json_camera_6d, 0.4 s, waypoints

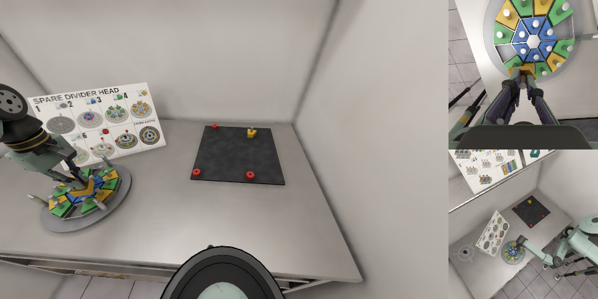R -437 93 444, 0 73 69, 16 -68 72, 10. Base. Camera 507, 0 -73 -68
{"arm": {"position": [-0.437, 0.093, 0.444], "rotation": [-0.987, -0.108, 0.116, 0.158, -0.678, 0.718], "gripper": 0.010}, "base": [0.000, 0.000, 0.000]}

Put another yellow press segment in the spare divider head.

{"arm": {"position": [-0.482, 0.142, 0.439], "rotation": [-0.982, -0.129, 0.134, 0.186, -0.671, 0.718], "gripper": 0.006}, "base": [0.000, 0.000, 0.000]}
